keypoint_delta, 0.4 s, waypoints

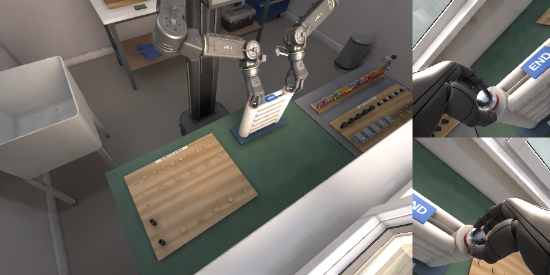R 213 611 577, 0 100 0, 40 0 -92, 23, tips 13 21 104, 20 57 106, 4 57 105, -8 35 48, -18 34 44. L 391 613 674, -1 100 0, -42 -1 91, 37, tips 12 -15 105, 20 -64 106, 5 -64 105, -8 -33 56, -18 -33 50. Base. Camera 1642, 2 84 54, 100 -2 0

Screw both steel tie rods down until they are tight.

R501500500474500492519501511t500496500i500504500m500504500r500499500l500500500 L500500500498500504501500496t500499499i500500499m500499500r500500500l500500500 B500500500
